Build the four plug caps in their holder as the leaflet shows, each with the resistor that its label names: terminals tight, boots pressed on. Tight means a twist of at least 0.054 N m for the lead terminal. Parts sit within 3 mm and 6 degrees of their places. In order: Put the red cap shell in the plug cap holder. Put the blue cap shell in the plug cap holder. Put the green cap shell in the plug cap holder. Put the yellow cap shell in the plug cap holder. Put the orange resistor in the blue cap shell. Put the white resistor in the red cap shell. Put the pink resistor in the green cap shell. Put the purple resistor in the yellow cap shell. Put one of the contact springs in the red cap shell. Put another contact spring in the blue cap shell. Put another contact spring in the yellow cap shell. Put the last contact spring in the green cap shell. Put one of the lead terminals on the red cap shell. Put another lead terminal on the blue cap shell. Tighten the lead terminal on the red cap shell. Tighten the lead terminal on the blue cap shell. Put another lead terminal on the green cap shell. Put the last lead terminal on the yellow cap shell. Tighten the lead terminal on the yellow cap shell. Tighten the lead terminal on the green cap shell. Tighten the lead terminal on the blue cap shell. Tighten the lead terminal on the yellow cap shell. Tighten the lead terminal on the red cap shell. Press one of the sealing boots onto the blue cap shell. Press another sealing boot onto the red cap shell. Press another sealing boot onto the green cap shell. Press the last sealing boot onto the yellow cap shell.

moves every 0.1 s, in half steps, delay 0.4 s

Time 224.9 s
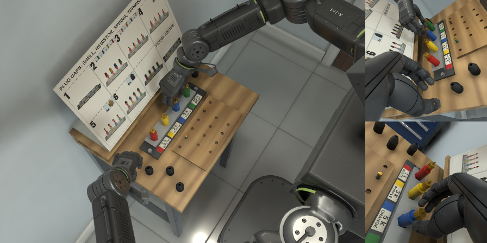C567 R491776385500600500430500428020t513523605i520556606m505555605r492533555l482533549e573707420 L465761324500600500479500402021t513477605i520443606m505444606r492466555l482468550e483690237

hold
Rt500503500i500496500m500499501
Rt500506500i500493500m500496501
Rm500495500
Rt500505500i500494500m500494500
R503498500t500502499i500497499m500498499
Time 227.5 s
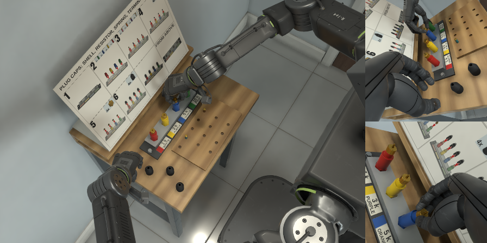C567 R491776385500600500400500502006t512530603i520547605m505551605r492535547l482535543e579714420 L465761324500600500479500402021t513477605i520443606m505444606r492466555l482468550e483690237

Rt497499500i500501500m500501500
Rt497498500i500502501m500501500
Rt498497500i500503501m500502500
Rt499497500i500503500m500502500
Rt499494500i500507500m500505500r500500501l500500501
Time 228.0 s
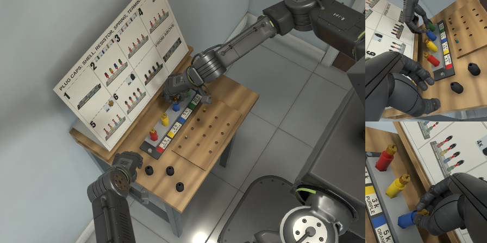C567 R491776385500600500400500502007t514530604i520547604m505552605r492535547l482535543e579714420 L465761324500600500479500402021t513477605i520443606m505444606r492466555l482468550e483690237

Ri500507500r500499503l500499503
Rt500496501m500502500
Rt501498501r500499505l500499504
R503496500
R503484500t500499500r500500504e496486504
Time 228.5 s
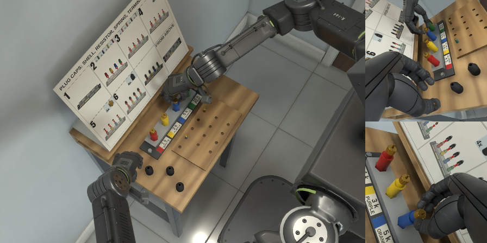C567 R491776385500600500400500503019t512524604i520555605m505557606r492535549l482535544e579714420 L465761324500600500479500402021t513477605i520443606m505444606r492466555l482468550e483690237

R501468499500498500500l501499503
R499456496500490500500
R494452489500478500500l500500501
R488464479500458500500
R481480469499438499500r500500501
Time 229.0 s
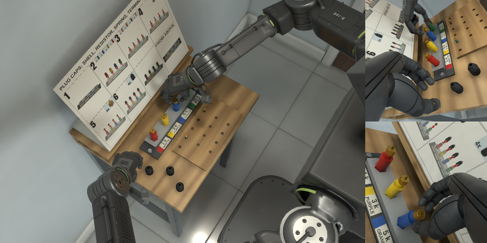C567 R491774385500600501400500502023t512521604i520557605m505558605r492534554l482533548e579713421 L465761324500600500479500402021t513477605i520443606m505444606r492466555l482468550e483690237

R475494460499422499500l500500501
R471498456500416500500
R471502459499420501500i500501500
R475508463499428501500
R482524473499448501500
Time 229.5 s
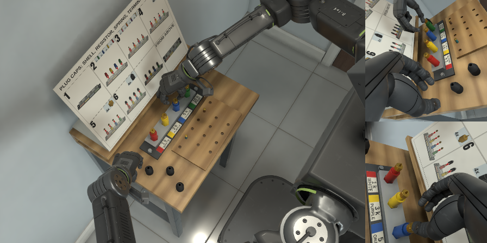C567 R488768380501600501405501470023t512521604i520557605m505558605r492534556l482533550e574706421 L465761324500600500479500402021t513477605i520443606m505444606r492466555l482468550e483690237

R490538481499466501500
R499542490
R503534497
hold
R503508500
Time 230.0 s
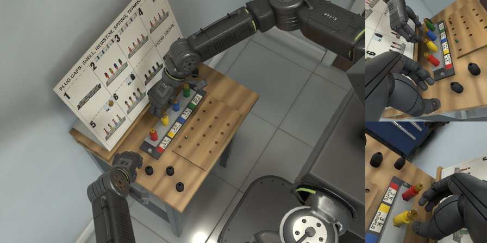C567 R483771373501600501428501430024t512521604i520558605m505558605r492534556l482533550e565709414 L465761324500600500479500402021t513477605i520443606m505444606r492466555l482468550e483690237

hold
hold
hold
Rt500503500i499498500m500496500
Rt500505500i499496500m500494500
